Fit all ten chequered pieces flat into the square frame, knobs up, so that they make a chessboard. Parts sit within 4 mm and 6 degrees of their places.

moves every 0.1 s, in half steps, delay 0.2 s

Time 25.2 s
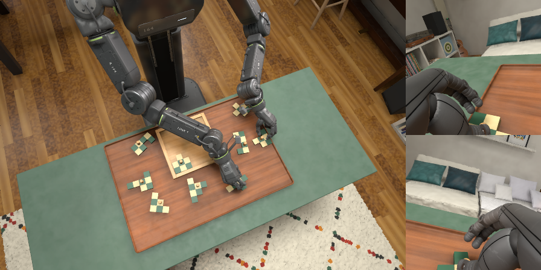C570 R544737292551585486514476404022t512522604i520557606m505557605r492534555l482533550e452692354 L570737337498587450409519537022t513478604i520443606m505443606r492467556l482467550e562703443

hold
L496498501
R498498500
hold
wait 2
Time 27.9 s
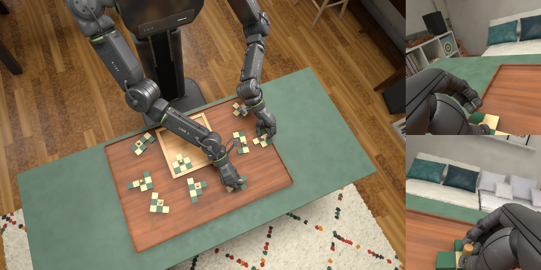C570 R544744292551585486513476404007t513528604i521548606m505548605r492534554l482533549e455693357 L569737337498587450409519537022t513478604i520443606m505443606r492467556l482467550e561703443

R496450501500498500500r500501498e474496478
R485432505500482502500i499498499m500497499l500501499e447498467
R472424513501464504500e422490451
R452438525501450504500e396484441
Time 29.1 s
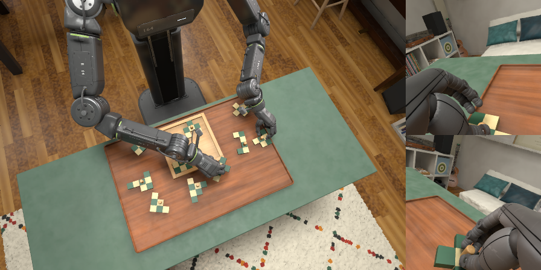C570 R522729305544588518571478432006t512528605i520546605m505548605r492535551l482534546e419681337 L569737337498587450409519538022t513478604i520443606m505443606r492467556l482467550e562703443

R416496543497442505500
R419494547498440502500
R421496548498438500500
R430502543498444500500e470512515
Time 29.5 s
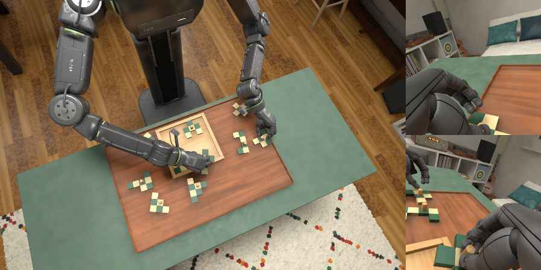C570 R507730312533590530590481460006t513528605i520546605m505547605r492535551l482534546e408671333 L569737337498587450409519538022t513478604i520443606m505443606r492467556l482467550e562703443

R443508534498454500500
R463508523498470500500
hold
R493502505
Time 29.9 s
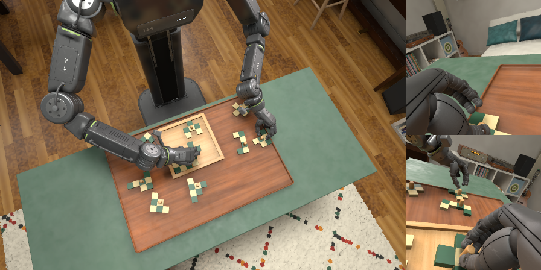C570 R495730319521590537598481491006t513528605i520546605m505547605r492535551l482534546e401673336 L569737337498587450409519538022t513478604i520443606m505443606r492467556l482467550e561703443

hold
hold
hold
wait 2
R502500502
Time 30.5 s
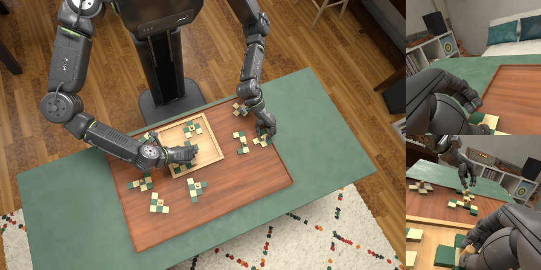C570 R494731320520590537598481493006t513528605i520546605m505548605r492535551l482534546e401674336 L569737337498587450409519538022t513478604i520443606m505443606r492467556l482467550e561703443

hold
hold
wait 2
R501500506491496506500i500498500
R504500510481492509500
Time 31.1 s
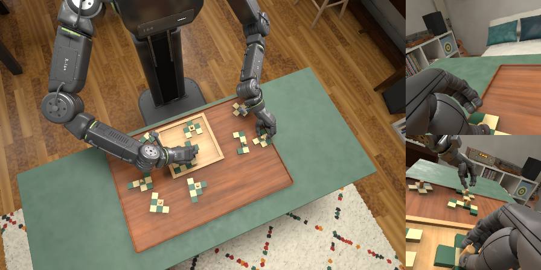C570 R495731320520590537598481493006t513528605i520546605m505548605r492535551l482534546e401674336 L569737337498587450409519537022t513478604i520443606m505443606r492467556l482467550e561703443

R504500511476490512500
R506502511474490513500
R503512508481492509500
R501524506
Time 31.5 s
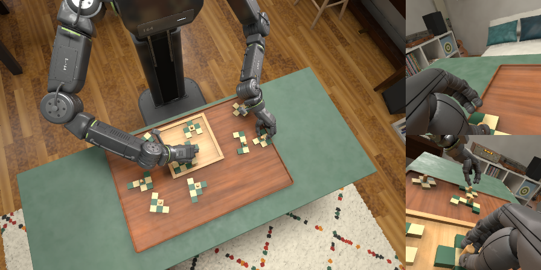C570 R495732321515594531599485498006t513529605i520547606m505548605r492535551l482534546e401672335 L569737337498587450409519537022t513478604i520443606m505443606r492467556l482467550e561703443

R499532504
R498536502
R498530502
R500522502
